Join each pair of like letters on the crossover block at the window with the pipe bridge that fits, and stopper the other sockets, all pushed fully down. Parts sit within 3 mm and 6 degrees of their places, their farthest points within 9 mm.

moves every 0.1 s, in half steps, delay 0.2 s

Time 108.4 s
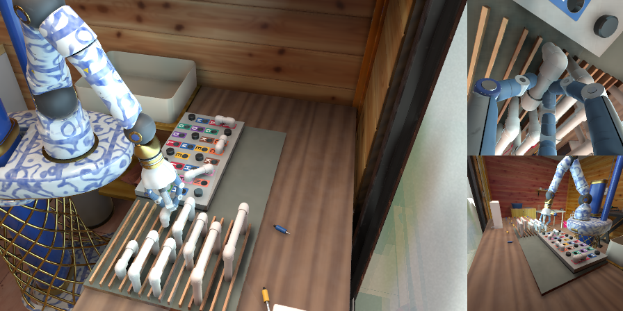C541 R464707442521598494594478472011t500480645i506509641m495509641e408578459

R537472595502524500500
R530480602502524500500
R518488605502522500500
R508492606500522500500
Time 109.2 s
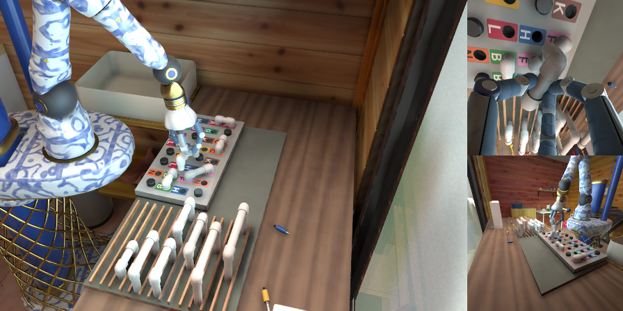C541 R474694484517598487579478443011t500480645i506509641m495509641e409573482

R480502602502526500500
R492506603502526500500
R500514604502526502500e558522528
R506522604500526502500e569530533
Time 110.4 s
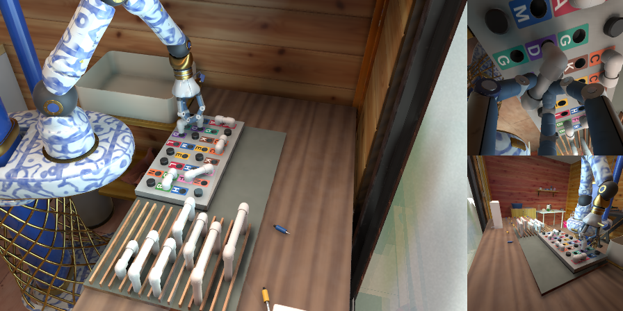C541 R470706537510598482547479414011t500480645i506509641m495509641e432585503

R500502498496500498500
R500506498494502496500
R500508498496502496500
R500510498498500498500
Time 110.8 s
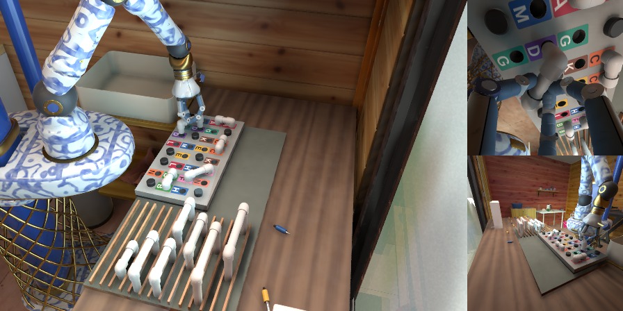C541 R470706537511598481547478414011t500480645i506509641m495509641e432585504

R500512500
R500514502
R498520500
R498526498
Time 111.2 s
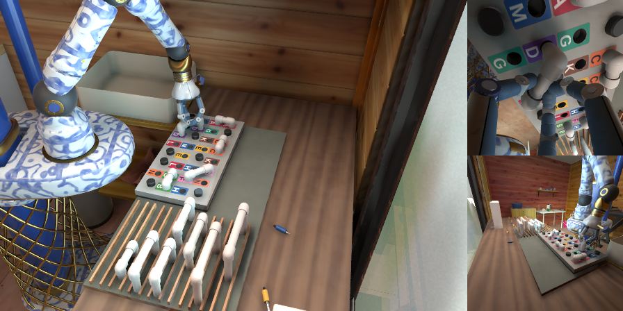C541 R470709536512597479546476415011t500480645i506509641m495509641e433586506

R500532498
R500534498
R500524498
hold
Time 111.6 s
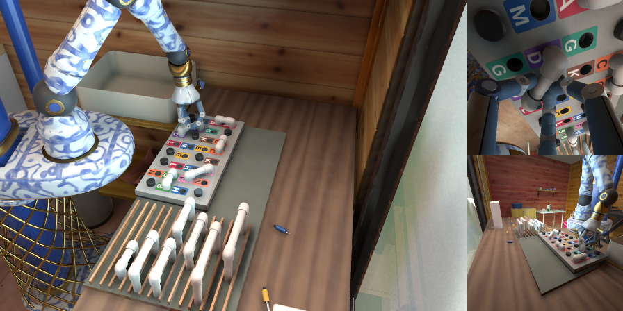C541 R470713537512597479546476414011t500481645i506509641m496509641e435588508

hold
R500508498t500525486i479484482m521484482
R500502498t500511495i493492495m506493495
R500502498t500494501i513504504m486505504
Rt500487502i520508505m478509505
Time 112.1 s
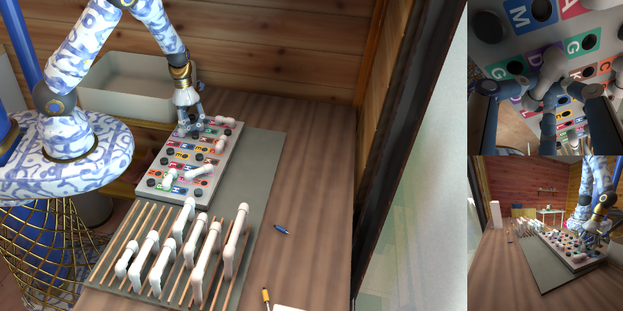C541 R470714537512597479546476414011t500481644i506510641m496510641e436589508

Rt500486502i523509505m478509505
Rt500489502i521507504m480507504
R500498500t500497501i511502502m490500502
Ri502499500m497498501
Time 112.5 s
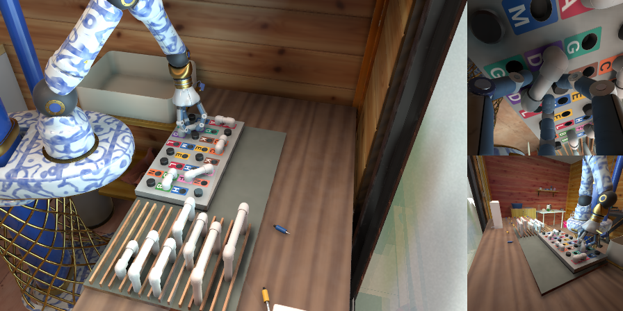C541 R470715536512597479546476414039t500471646i521516646m480516645e436589508

R500496500t500497500i501500500m497500500
R500478500t500494500i502501500m497502500
R500458496i503502500
R494442472500496500500
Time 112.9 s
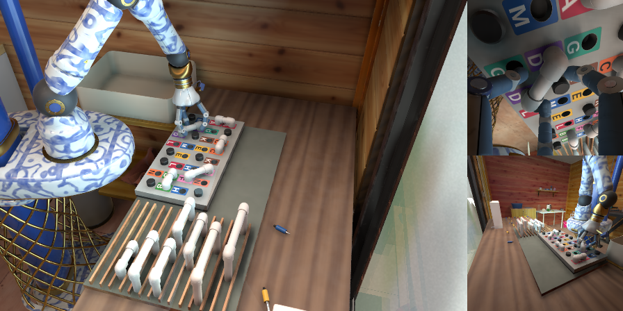C541 R470714537512597479546476415052t500467647i531517647m470517647e436589508

R488436447500492500500
R482450423500486502500
R481472407500484502500
R490488400500482502500e452474454
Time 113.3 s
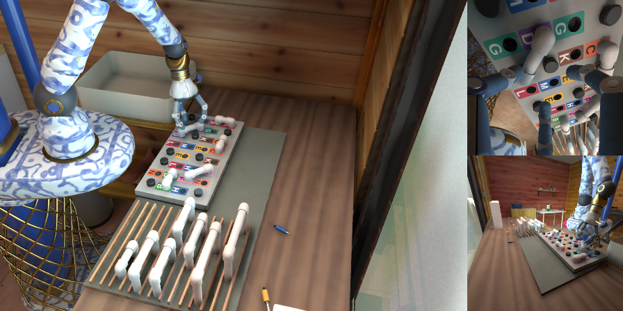C541 R469703531513597480548476416061t500461647i533519647m467519647e426581501

R502496402500482500500e467484458
R518500402500482500500
R531500403498480502500
R532500401498482502500
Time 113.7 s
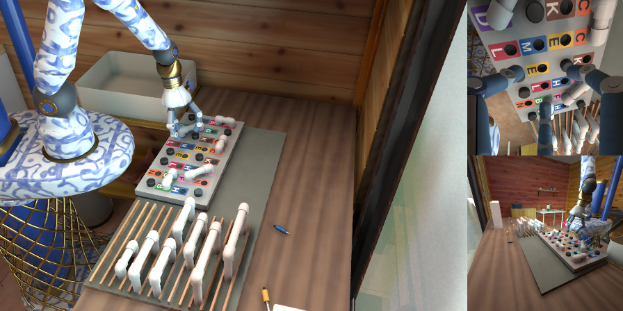C541 R467699510515597482559477423061t500461647i534519647m467519647e415575491

R526500398500484500500
R514498397500484500500
R506498395500486500500
R498498396498486500500
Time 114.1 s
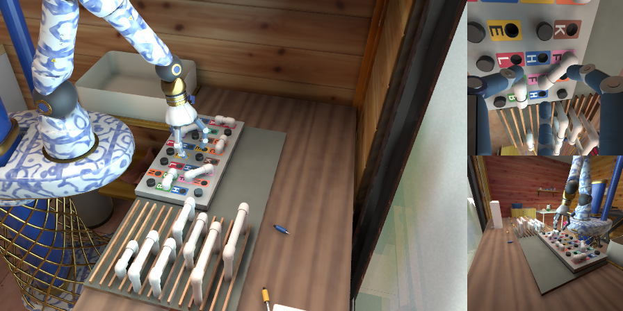C541 R473699488517597484570477432061t500461647i534519647m467519647e414574484

R490498396498486500500
R478500397500486500500
R470500400500486500500e473500458
R462498403498486500500e467500458
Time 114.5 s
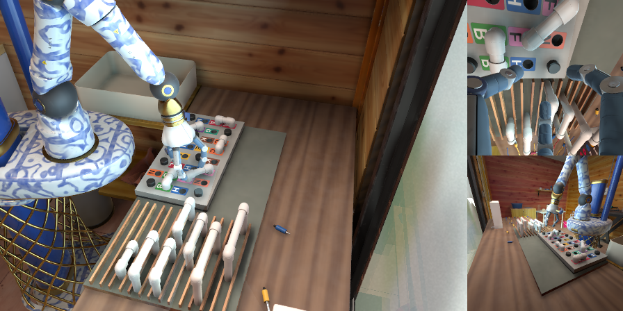C541 R473699465518597486576477440061t500461647i534519647m467519647e411574476

R455498405498486500500
R445500410500484500500
R437500415500484500500
R430500421498484502500
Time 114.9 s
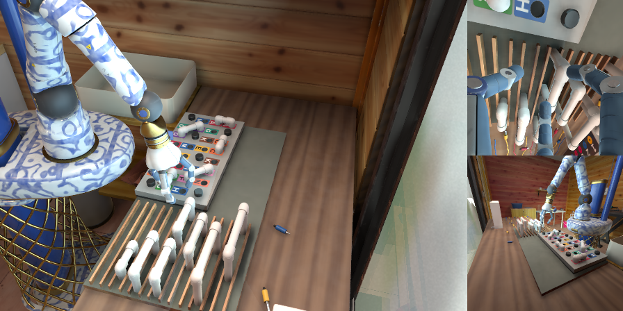C541 R465699443519597488582477448061t500461647i534519647m467519647e404575466

R426500426498482502500
R434504423500480502500
R445512418500480502500
R462524419500482502500
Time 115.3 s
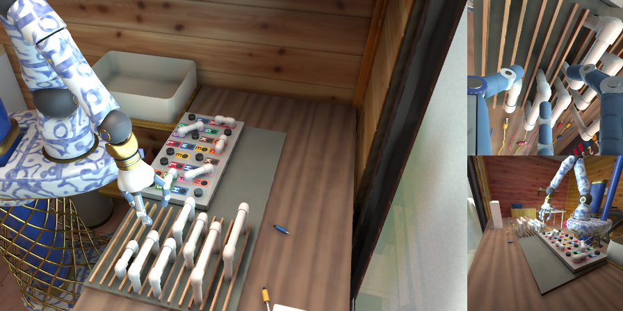C541 R450699426520597491589478459061t500461647i534519647m467519647e393575459

R476530426498486500500
R488532447498492500500
R496528472498496502500
R499516490
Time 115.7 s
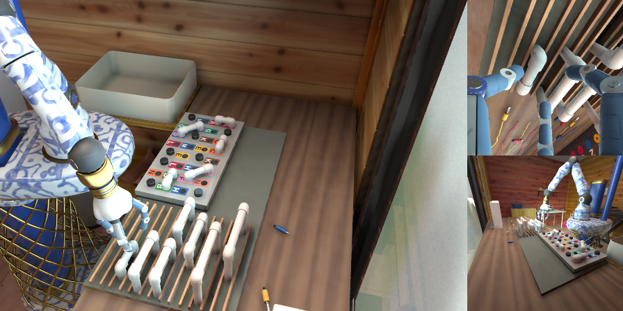C541 R441704409521598494593478471061t500461647i534519647m467519647e386581446

hold
hold
hold
hold
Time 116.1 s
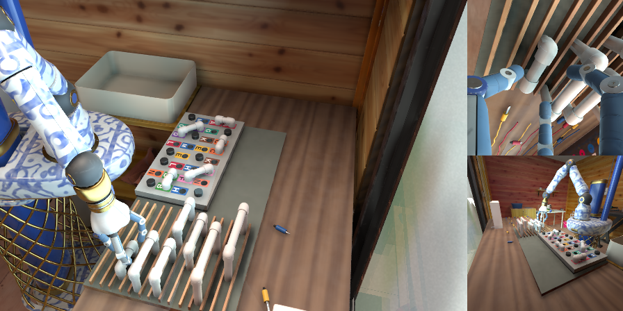C541 R440707405520598494594479473061t500461647i534519647m467519647e387584442

hold
R498520500t500506500i495497500m505497500
R498538502t500512500i490494500m510494500
R498538502t500513500i489494500m511493500
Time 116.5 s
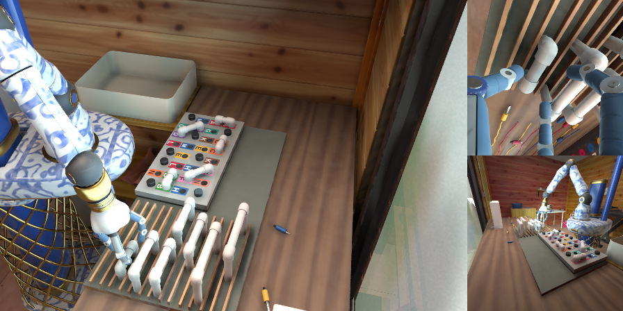C541 R440708405520598493594479473061t500461647i534519647m467519647e387584442

R496526500t500513500i489494500m511493500
R496514500t500512500i488493500m511493500
Rt500505498i493496497m507496497
Rt500516492i480488488m520488488
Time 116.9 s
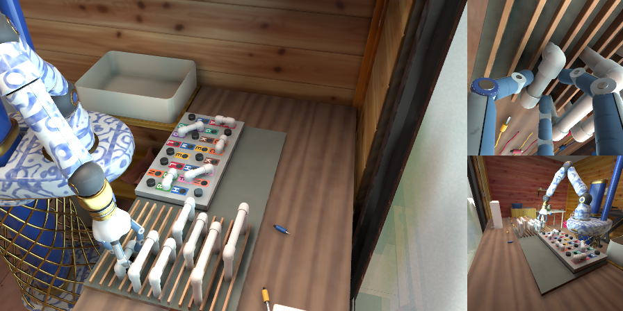C541 R440715405520598494594479473034t500476647i522513647m479512647e390587438

Rt500527483i470480476m531480475
Rt500532480i468479472m533479471
Ri477482479m523482479
Rt500531481i477481479m523481479
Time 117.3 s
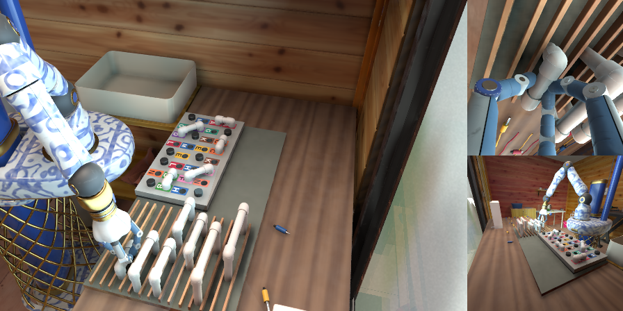C541 R440715405520598494594479473012t500480646i506509640m495509640e390587437

hold
hold
hold
R500476500
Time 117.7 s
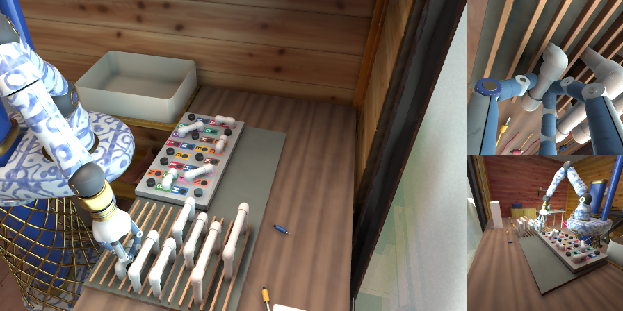C541 R440715405520598493594479473011t500481645i506509641m495510641e390587437

R502452506e472480526
R510436531500506498500e480464552
R518432557500514498500
R528442580500518500500
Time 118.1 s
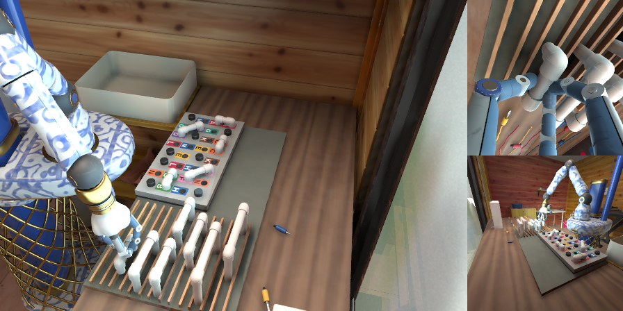C541 R440708406520598493594479472011t500481645i506509641m495509641e387585440

R539458591502520500500
R557472586502522500500
R570480579502524500500
R574486580502522500500
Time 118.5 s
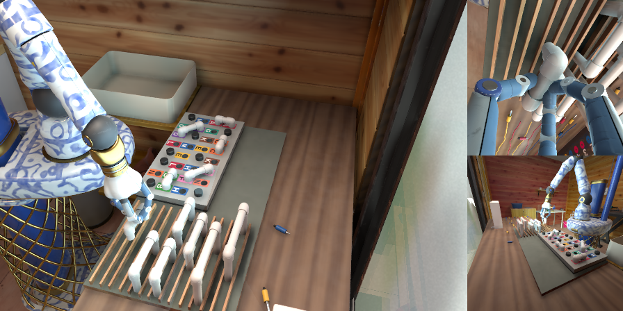C541 R447697424520598490589478460011t500481645i506509641m495510641e390575459

R569492587502522500500
R561496592502520498500
R552500596502520498500
R540500601502520500500
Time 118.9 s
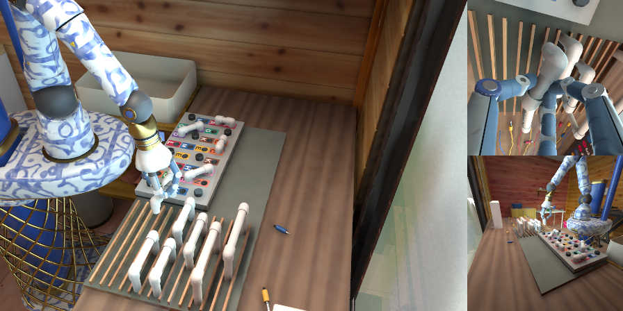C541 R463694442517598488581479445011t500481645i506509641m495510641e399573468

R532500606500520500500
R522500609500520500500
R512502609502520500500e518502525
R500502608502522500500e516502523
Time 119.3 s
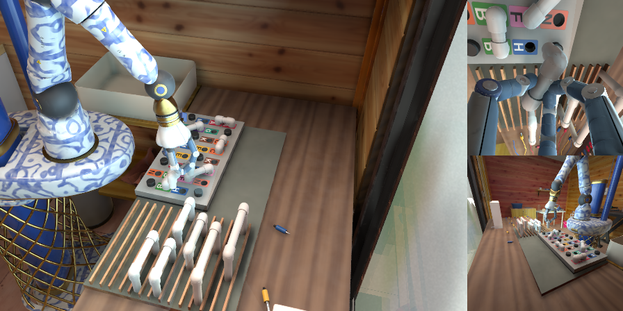C541 R471694464516598485572478434011t500481645i506509641m495510641e406573476

R494506609502522500500e520504525
R498512608502522500500e536508523
R506520602502524500500e552516520
R515532591502522500500
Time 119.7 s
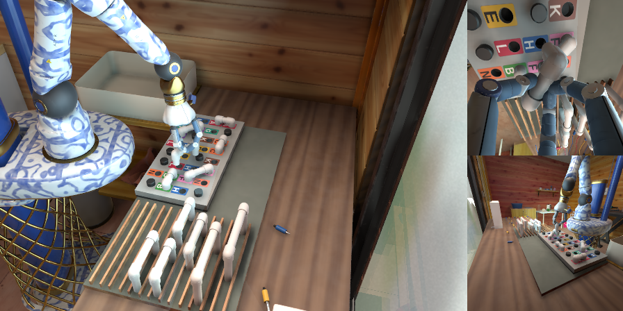C541 R471695489513598483560479423011t500481645i506509641m495510641e410574481

R522540579502518500500
R518538551502512500500
R508530525502506498500
R501516508
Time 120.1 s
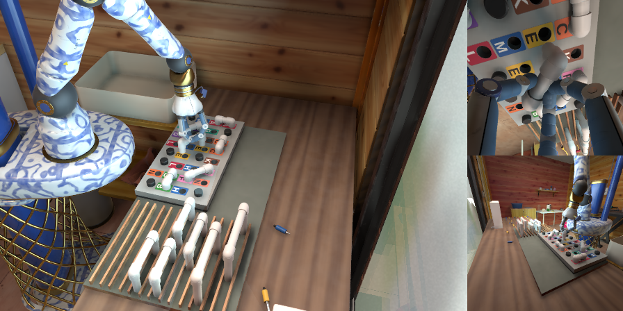C541 R475703507510598482548479415011t500481645i506509641m495510641e424579486

R500504502
hold
hold
R498504500494502496500
R498508498490502495500
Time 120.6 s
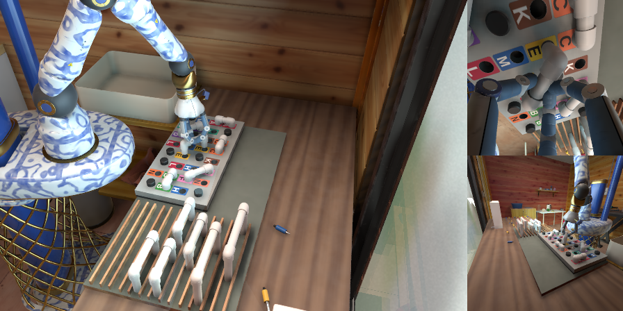C541 R475706509511598482546479414011t500481645i506509641m495510641e429581488

R498508500
R500508500498500498500
R500512500
R498516500
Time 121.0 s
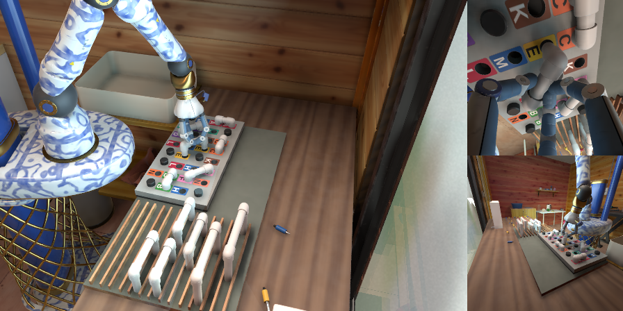C541 R475707509513597478545474415011t500481645i506509641m495510641e429582491

R500522500
R500526500
R500532500m522480478
R500534498
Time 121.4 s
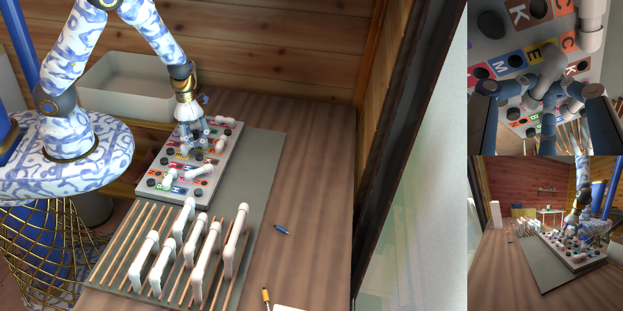C541 R475710509513596477545474415011t500481645i506510641m496510641e432583492

R500524498
hold
hold
R500508498t500525485i479484482m520484482
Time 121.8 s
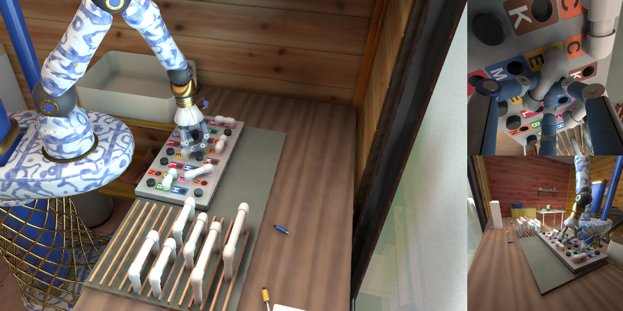C541 R475714509514596478545474415011t500482644i506510641m496510640e435585494

R500502498t500511494i494492494m505493495
R500502498t500493501i513504504m486505504
Rt500486502i520508505m479509506
Rt500485502i523509506m477509506
